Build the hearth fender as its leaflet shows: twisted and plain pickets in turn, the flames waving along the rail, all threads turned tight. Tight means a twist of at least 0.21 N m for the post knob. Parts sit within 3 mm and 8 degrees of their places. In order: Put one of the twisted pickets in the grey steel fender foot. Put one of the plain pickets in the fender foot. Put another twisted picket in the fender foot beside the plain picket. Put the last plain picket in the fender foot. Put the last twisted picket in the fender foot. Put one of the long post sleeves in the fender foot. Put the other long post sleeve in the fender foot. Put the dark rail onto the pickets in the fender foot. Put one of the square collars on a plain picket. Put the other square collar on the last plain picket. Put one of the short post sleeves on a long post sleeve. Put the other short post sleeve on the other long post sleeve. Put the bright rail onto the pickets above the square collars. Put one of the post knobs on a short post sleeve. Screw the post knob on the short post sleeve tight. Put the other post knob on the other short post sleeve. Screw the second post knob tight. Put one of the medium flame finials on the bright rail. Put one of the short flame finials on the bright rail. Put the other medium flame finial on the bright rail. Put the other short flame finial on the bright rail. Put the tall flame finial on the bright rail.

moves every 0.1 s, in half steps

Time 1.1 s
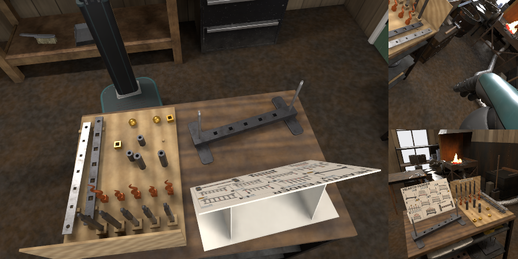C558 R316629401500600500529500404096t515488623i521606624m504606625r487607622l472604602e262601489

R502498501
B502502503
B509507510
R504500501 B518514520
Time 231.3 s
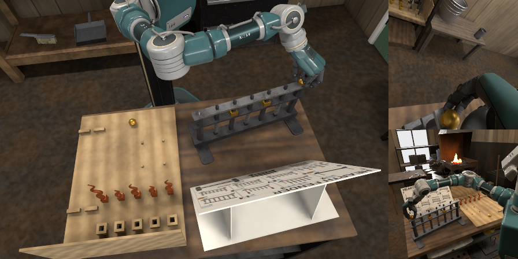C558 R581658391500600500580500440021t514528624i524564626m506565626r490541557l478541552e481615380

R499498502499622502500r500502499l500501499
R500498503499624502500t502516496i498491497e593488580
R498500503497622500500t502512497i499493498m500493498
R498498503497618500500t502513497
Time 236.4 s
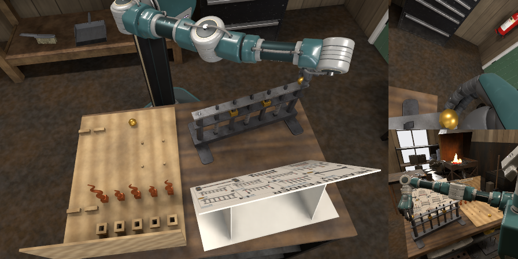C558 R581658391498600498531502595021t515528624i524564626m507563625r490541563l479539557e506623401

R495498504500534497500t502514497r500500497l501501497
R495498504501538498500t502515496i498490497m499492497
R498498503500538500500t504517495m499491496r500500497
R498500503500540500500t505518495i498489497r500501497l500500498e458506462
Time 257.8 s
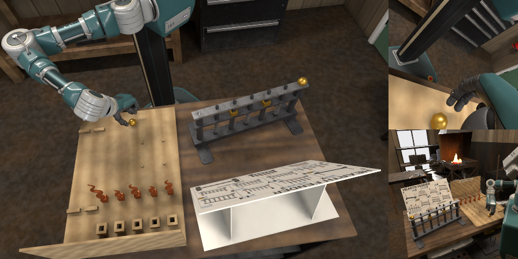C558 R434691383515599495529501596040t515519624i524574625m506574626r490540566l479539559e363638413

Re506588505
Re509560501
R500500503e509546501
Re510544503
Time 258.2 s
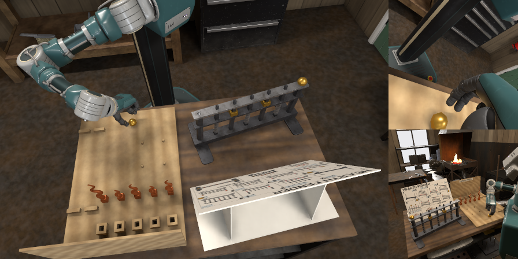C558 R434691383515599495529501596040t515519624i524574625m506574626r490540566l479539559e364652414

Re510542503
Re512540501
R502500501
hold
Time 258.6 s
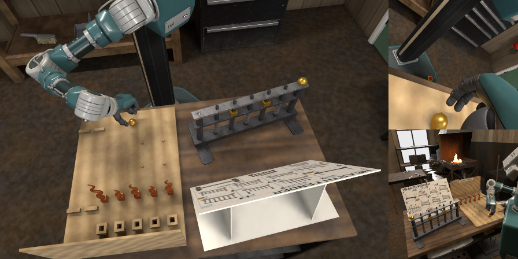C558 R434691383515599495529500596040t515519624i524574625m506574626r490540566l479539559e366660414

hold
R503510502
R506522502500498500500
R504526501e494484501
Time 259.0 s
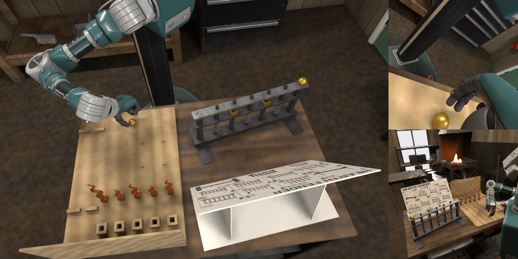C558 R435694383515599495529500596040t515519624i524574625m506574626r490540566l479539559e366660414

R502524501e494480501
R502520501500500500500e494484501
R503516502e494486501
hold
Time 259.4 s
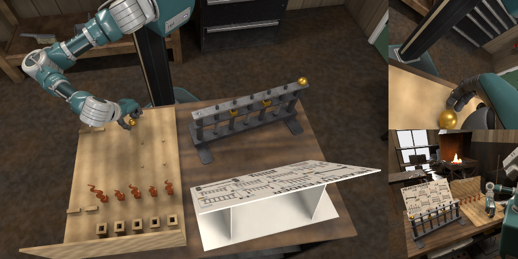C558 R435698383515599495528500596040t515519624i524574625m506574626r490540566l479539559e365656414

R500502503
hold
hold
Rt500504500i500495500m500494500
hold
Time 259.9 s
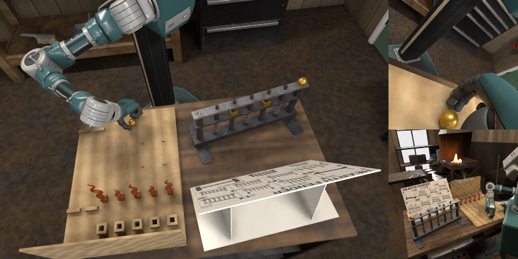C558 R435698383515599495528500596039t515520624i524574625m506573626r490540566l479539559e365655414

Rm500494500
Rt500503500i500495500m500494500
Rt500503500i500495500m500494500
Rt500503500i500495500m500494500
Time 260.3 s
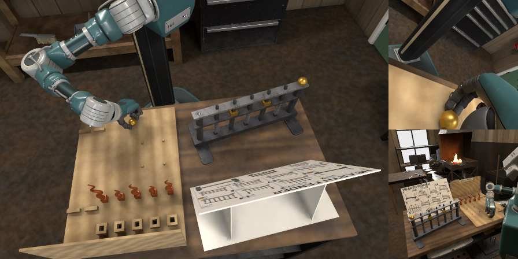C558 R435698383515599495528500596027t515524624i524568625m506565626r490540566l479539559e365655414

Rt500504500i500495500m500497499
Rt500499500i500495500m500500499
Ri500494500m500500499
Rt500504499i500498499m500497499
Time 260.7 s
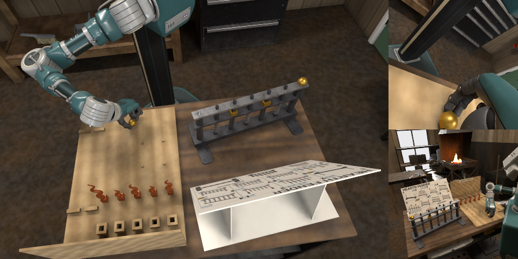C558 R435698383515599495528500596026t515523624i524564626m506564625r490540566l479539559e365655414

Rt501512497i499496498m500493498r500501498l500500499
Rt502519495i499494497m500491497r500500497l500500497
R504488501t501516496m500493497
R508468499t501515497r500500497e501480488
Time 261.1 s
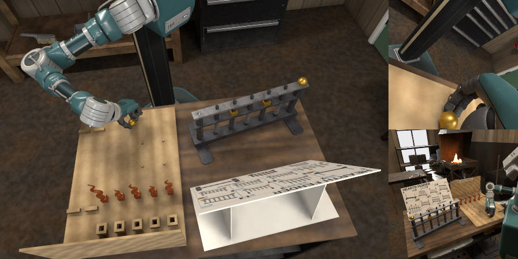C558 R435698383515599495528500596022t515526624i524563625m507563625r490540563l478539557e365655414

R524444495m499492497r500500497l501501498e508468471
R547428490l501501498
R566420484500494500500t501516496i498493498r500500497l501501498
R576420481502486501500t501517496i498492498m500491497l500500498
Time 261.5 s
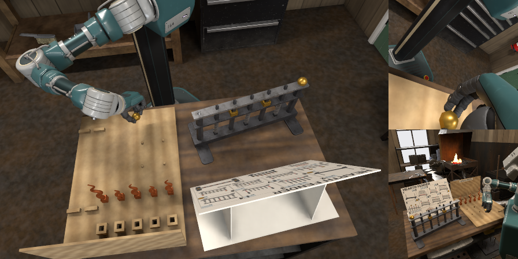C558 R444684380515599495527500596022t515526624i524563625m506563625r490540560l479540555e369647404

R580422479502476501500r500501497l500500498
R582426478500468503500l500500498
R582428478500470503500
R585428478
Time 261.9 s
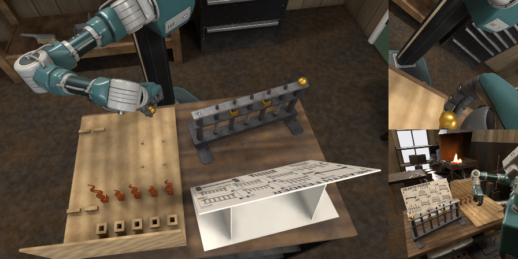C558 R461668375514599499508500600022t515527624i524564625m506563625r490541558l479540552e385632385

R585432478r500501499l500501499
R585436478e577438462
R589442476e583440467
R596448473r500501499e590444471
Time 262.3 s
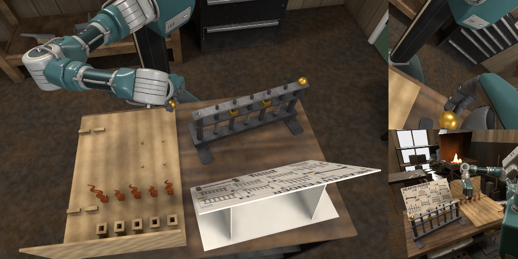C558 R479655369514599500506500600022t515527624i524564625m506563625r490542557l478541551e403618376

R590466474e589458476
R578484477498500499500e577472482
R555504483e553488489
R530518492
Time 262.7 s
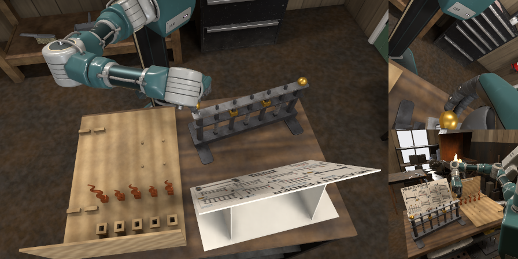C558 R496651364514599499506500600022t515527624i524564625m506563625r490542556l478541551e419612372

R511520498
hold
R500502503
R500498503
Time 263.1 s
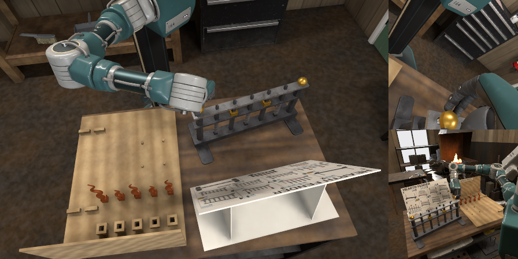C558 R498654363514599499506500600022t515527624i524564625m506563625r490542556l478541551e420612371

hold
hold
hold
R501498506
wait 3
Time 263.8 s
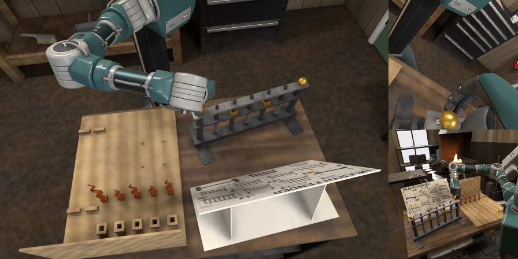C558 R498654363514599499506500600022t515527624i524564625m506563625r490542556l478541551e420612371

R499500504502502494500
R500500507503506490500
R498500506
R498500506501502496500
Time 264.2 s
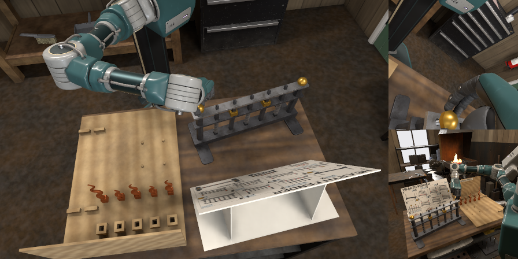C558 R498654364519598500509499600022t515527624i524564625m506563625r490542556l478541551e418614372

hold
R500500503500500500500
R500504503
R500510503
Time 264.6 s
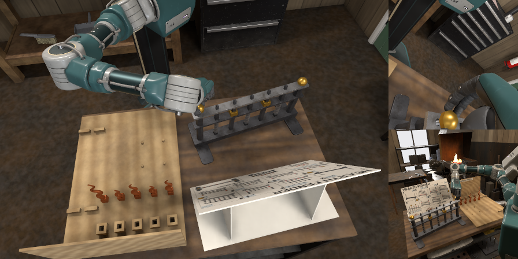C558 R498654364519598500509498600021t515527624i524564625m506563625r490542556l478541551e417614372

hold
hold
R500502503t502516496m499490496r499501500
R500498503500500500500
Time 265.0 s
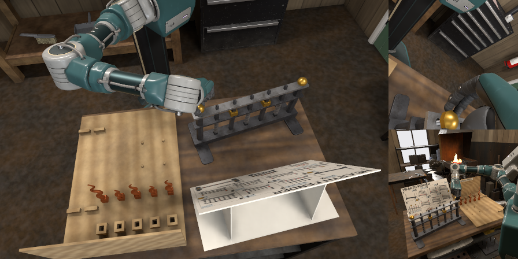C558 R498655364519598500509498600021t515527624i524563625m506563625r490543556l478541551e417614372

R499496502501500496500
R496496502503502492500
hold
R499500504501500498500
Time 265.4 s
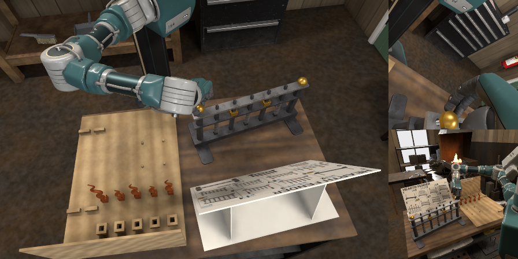C558 R498654364523597501510497599021t515526624i524563625m506562625r489543556l478541551e416615372

R502506504
R500510503
hold
hold
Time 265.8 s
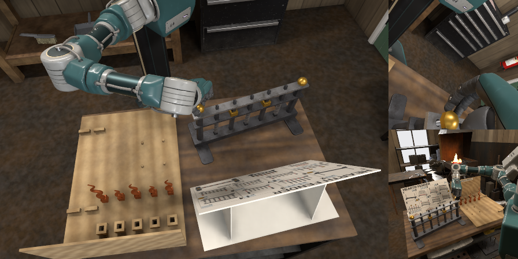C558 R498655364523597501509497600021t515526624i524563625m506562625r489543556l478541551e416616372

hold
R500502503500500500500
R500496503
R500496503500498500500
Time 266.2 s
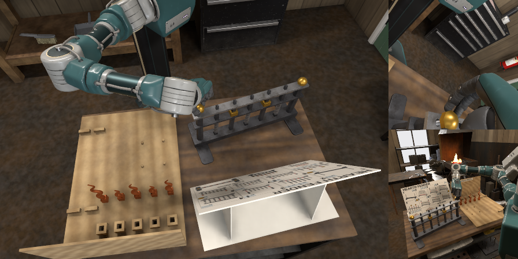C558 R498655364523597501509497600021t515526624i524563625m506562625r489543556l478541551e416616372

R500496503500494500500
R499500504
R499502504
hold
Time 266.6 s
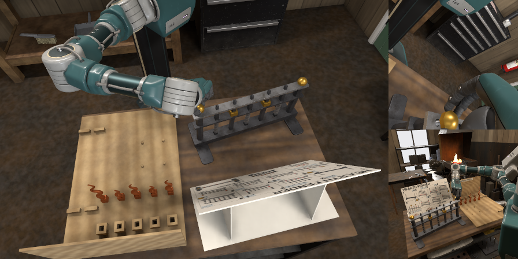C558 R498655364523597502507496600021t515526624i524563625m506562625r489543556l478541551e416616372

R498502503
hold
R498502503
R499504502
Re499496502
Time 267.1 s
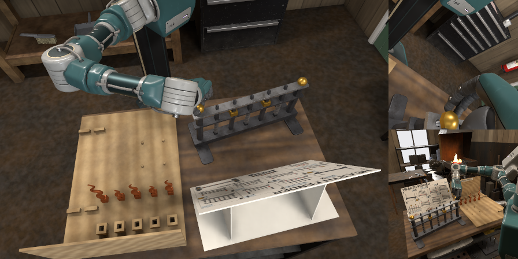C558 R498655364523597502507496600021t515526624i524563625m506562625r489543556l478541551e416616372

R500504500
hold
R502504501
hold
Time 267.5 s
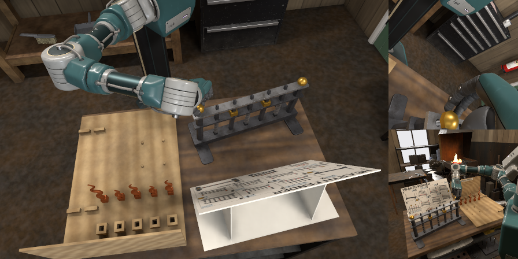C558 R498655364523597502506496600021t515527624i524563625m505562625r489543556l478541551e416615372

R500504503
R499506504
hold
hold
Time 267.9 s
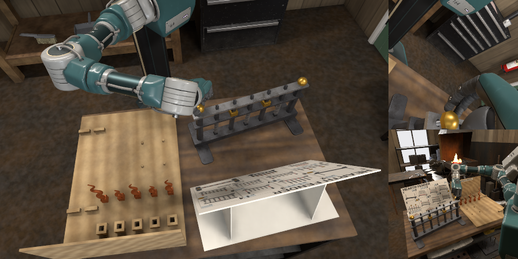C558 R498655364523597502507497600021t515526624i524563625m505562625r489543556l478541551e416615372

R499508502
hold
hold
R500502503
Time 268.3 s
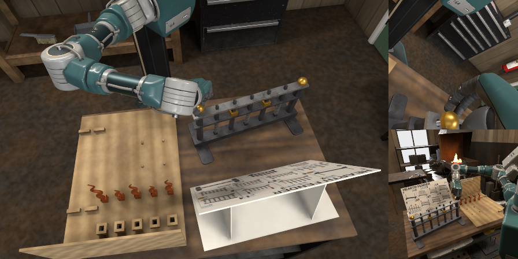C558 R498655364524597502507497600021t514527624i524563625m505562625r489543556l478541551e416615372

R500498503
R500500503496502505500
R500502503493504510500
R502500504492506511500
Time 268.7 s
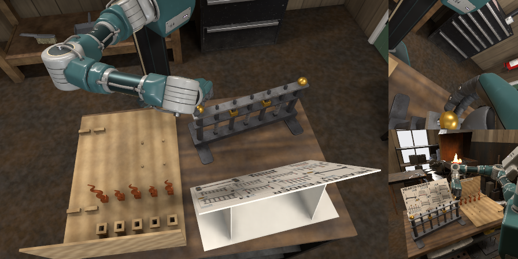C558 R498655364520598499508499600021t515526624i524563625m505562625r489543556l478541551e417614372

R502494504493506510500
R499492504495504506500
hold
hold
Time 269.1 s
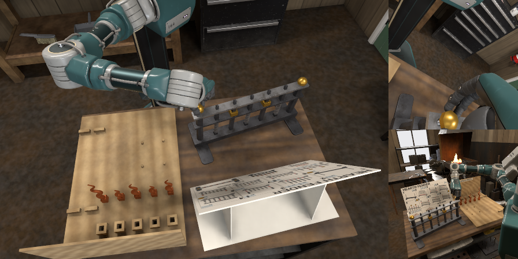C558 R498654364515599496511503599021t515526624i524563625m505562625r489543556l478541551e418613372

hold
R500500503502498501500
R500498503503496500500
R500498503
R500500503500498500500
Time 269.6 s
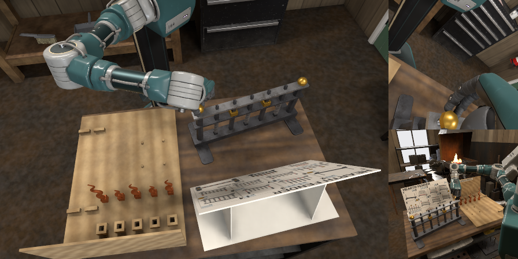C558 R498654364515599497509501600021t515526624i524563625m505562625r489543556l478541551e418613372

R499502504
R499502504t500516495i499493498m500490495
hold
R499500502
